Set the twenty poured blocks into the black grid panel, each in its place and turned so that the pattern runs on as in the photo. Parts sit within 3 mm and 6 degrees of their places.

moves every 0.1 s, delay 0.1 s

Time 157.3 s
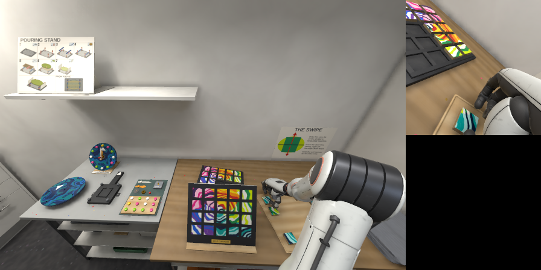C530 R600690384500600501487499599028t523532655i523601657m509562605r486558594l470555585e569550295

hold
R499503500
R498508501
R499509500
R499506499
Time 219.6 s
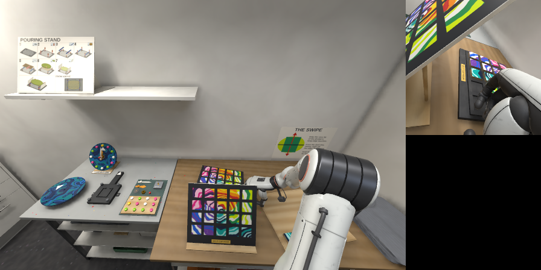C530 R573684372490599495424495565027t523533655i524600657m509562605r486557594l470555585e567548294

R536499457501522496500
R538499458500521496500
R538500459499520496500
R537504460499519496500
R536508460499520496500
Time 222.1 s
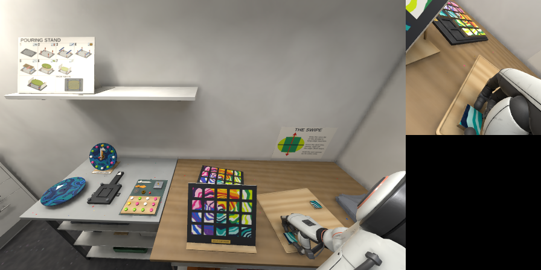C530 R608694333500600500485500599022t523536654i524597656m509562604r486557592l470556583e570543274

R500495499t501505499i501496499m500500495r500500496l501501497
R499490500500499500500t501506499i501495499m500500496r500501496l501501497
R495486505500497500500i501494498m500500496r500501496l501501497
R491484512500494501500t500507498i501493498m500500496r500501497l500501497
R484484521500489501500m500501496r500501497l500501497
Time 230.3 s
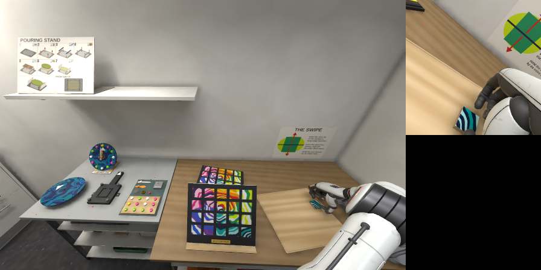C530 R671690377500600501492499600027t524533655i523600656m509561605r486557594l470556585e603575297

hold
R499499500500500500500
hold
R499502499
R498506498
R498508498
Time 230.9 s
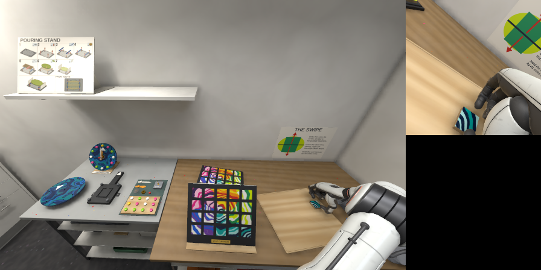C530 R671690377500600500492500600027t524533655i523600656m509561605r486557594l470556585e603575297

R498506499
R499504499
hold
hold
R499499500t500505500i500498500
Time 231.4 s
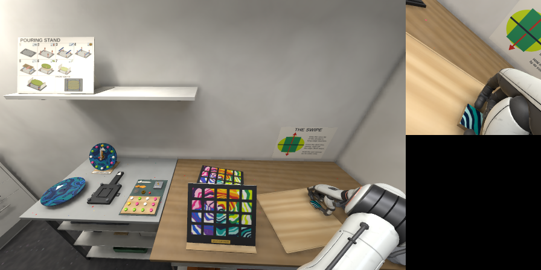C530 R671694377500600500492500600027t524533655i523600656m509561605r486557594l470556585e603577297

Rt501507500i501495500
hold
Rt500499500i500499500
R499499499t500502498i500497498m500500499r500500498l501500498
Rm500500496r500500496l501500496
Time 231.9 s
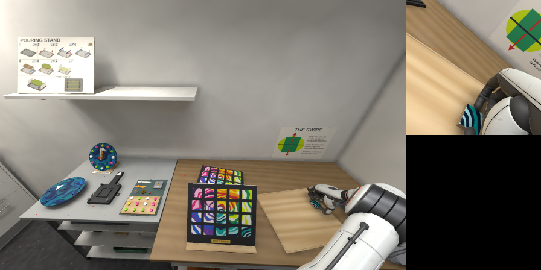C530 R671694377500600501492499600022t524536655i524597656m509561605r486557593l470556584e603577297

R499498499t500504499i500497499r500500496
R499494499t500505499i500496500m500500496r500501496l500501497
R498489499499499500500m500500496r500501496l500501497
R493485500500497500500t500506498i501494498m500500496l500501497
R485483502500495500500t500507498i501493497m500500496r500501497l500501497
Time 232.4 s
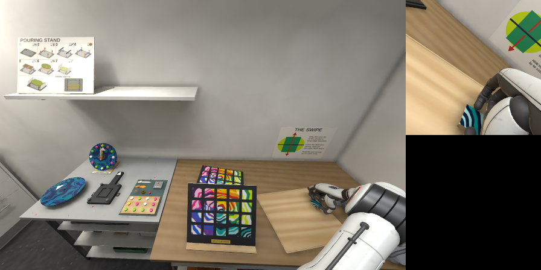C530 R670691377500600500491500600021t524537655i524597657m509562598r486558587l470557579e603576297

R473484503500492500500
R463484505501489500500t501508498i502492497m500501497r499501497l500501497
R455486507501486501500
R449488507500484501500t501509497i501491497m500501497r500501497l500501497
R447493507500483501500t501510497m500501497r500501497
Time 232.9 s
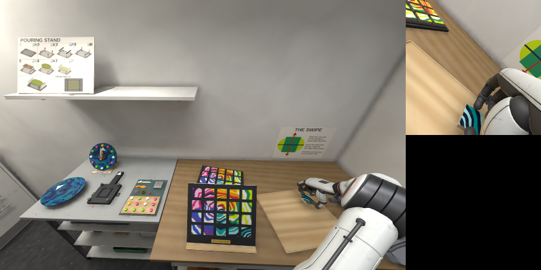C530 R652683380501600502471499596022t524537655i524597657m509563594r486559583l469558575e595567297

R446497508501483501500
R446499508501483501500m500501498r500502498l501500499
R446499508500484502500
R446499508500484502500
R446499508501483502500
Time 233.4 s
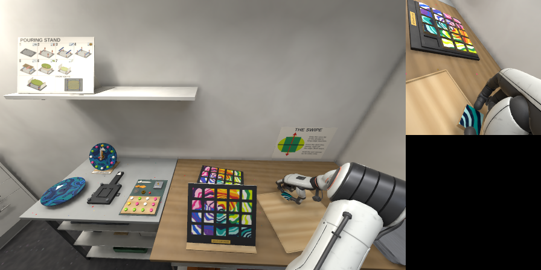C530 R621682384500600503441497581022t524537655i524597657m509564590r486561580l469559572e584560300

R446500507501483502500
R446500507501483502500
R447499508500483502500
R446499508500483502500
R446500508501483502500
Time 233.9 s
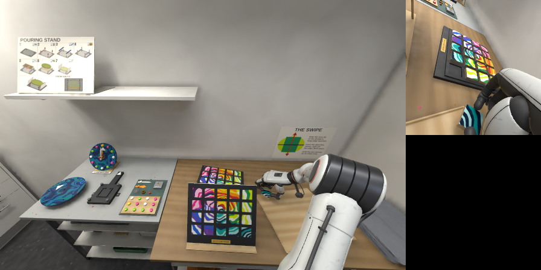C530 R592682388497600504418496558022t524537655i524597657m509564590r486561580l469559572e575558305

R447500507501484502500
R447499507500484502500
R447500507500484501500
R454504506501486502500
R460508505501488502500
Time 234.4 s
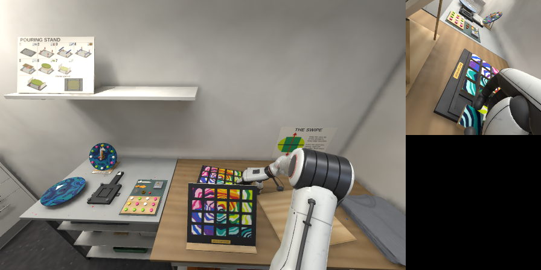C530 R564683392495600503405494531022t524537655i524597657m509564590r486561580l469559572e566558311

R473508504500491502500
R484506502500495501500
R493503500500498501500
R498501499
hold
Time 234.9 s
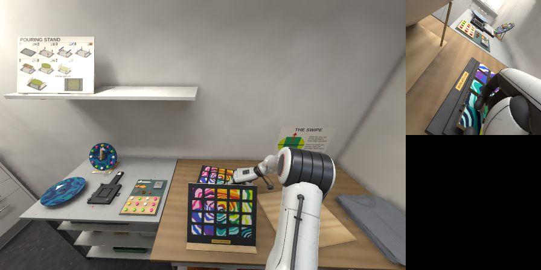C530 R556686393493600502403493522022t524537655i524597657m509564590r486561580l469559572e563560314

hold
R501504500500499502500t500509497i502490496m500500499
R501508500499499503500
R501509500498499502500
R500506499
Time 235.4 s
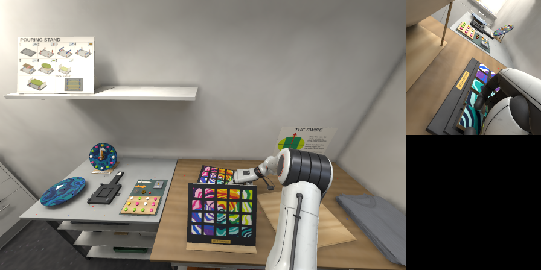C530 R556689393490600501403490521022t524537655i524597657m509564589r486561580l469559572e565564317

R500502499
R500501498
R501500497
R502500496
R502501497
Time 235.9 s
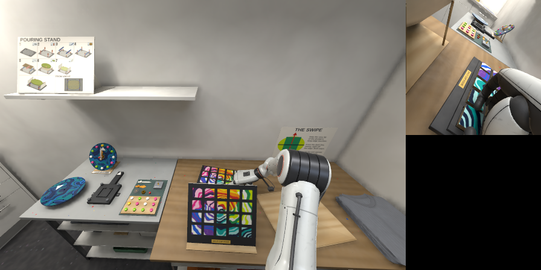C530 R556690393490600500403490521022t524537655i524597657m509564589r486561580l469559572e565564317

R501502498t500507498i501492497
Rt500502499i500497499
Rt500499500i501500500
Rt500498500i500501500
Rt500497500i500502500
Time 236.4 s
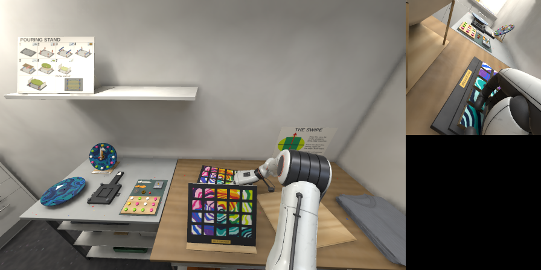C530 R557691392490600500403490521023t524537655i524599657m509564589r486561580l469559572e566564317

Rt500497500i500502500
Rt500497500m500499505r500498503l500499502
Rm500499508r500496505l500499505
Ri499500499m500499508r500497509l501496506
R500494500m500500508r500499506l501498507
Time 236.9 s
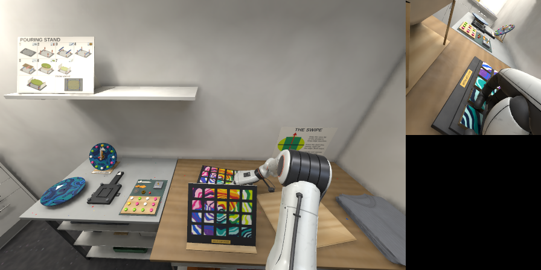C530 R557691392490600500403490521027t524533655i524601657m509563597r486557586l469557577e566564317

R500489500m500499507r500500503l501499506
R503482502500501500500m500499506r500500503
R508478505500503499500l500500503
R516477511500505499500r500500503
R522481515500506498500t499498502i499502502r500500503
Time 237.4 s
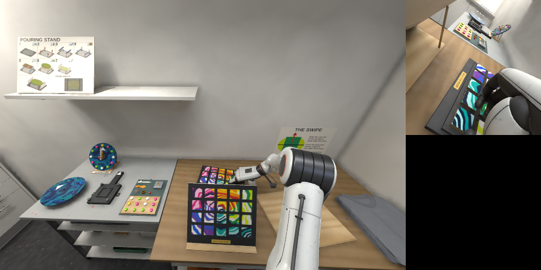C530 R560682395491600501404491525027t524533655i523600656m509562605r486557592l469556584e566561315

R527489519500507498500t496493511i498507512l501500500
R529495521500508498500t497491518i498508520
R530493521499509498500t502485517i499514516
R531485521500509497500t502484510i500511507
R532479522500509497500t501484503i500517502
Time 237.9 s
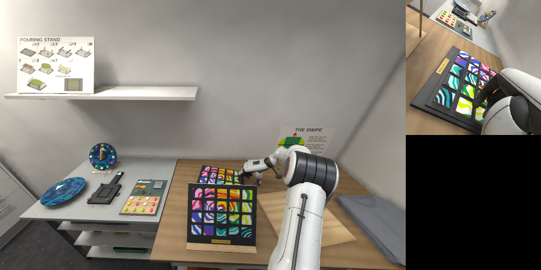C530 R575677406495600500408495538050t522517675i521616677m509562605r486557594l470556584e570565317

R530478521500508497500t502483501i501518501
R527480519500508497500t503483500i500519500
R522483516500507497500t498483499i500512500
R515487511500504498500t497487498i500512498
R509491507501502499500
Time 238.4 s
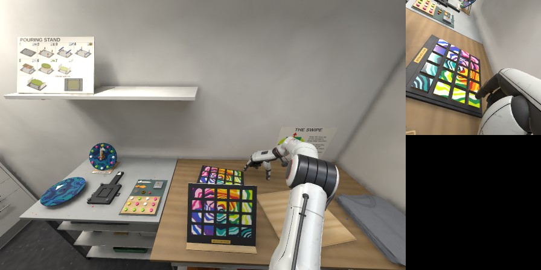C530 R590667417499600499414500551095t522487676i521645677m509562605r486557594l470556584e574571319

R504496502501501499500
hold
hold
hold
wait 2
R499499500
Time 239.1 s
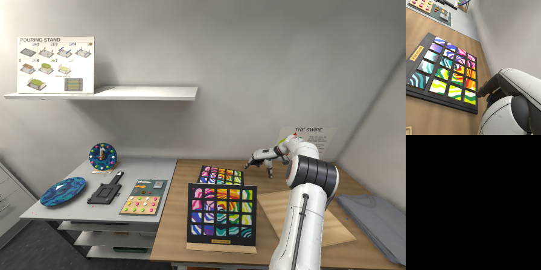C530 R591666418500600500414500552098t522485675i521647677m509562605r486557594l470556584e574571319

hold
hold
hold
hold
hold
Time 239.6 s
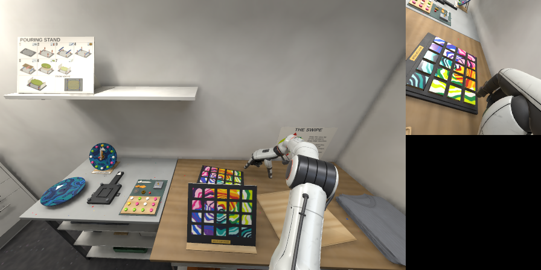C530 R591666418500600500414500552098t522485675i521647677m509562605r486557594l470556584e574571319

hold
hold
hold
hold
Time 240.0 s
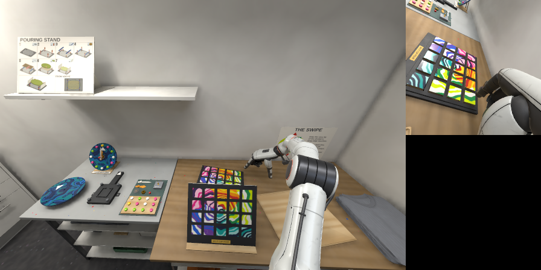C530 R591666418500600500414500552098t522485675i521647677m509562605r486557594l470556584e574571319

hold
hold
hold
hold
hold
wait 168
done
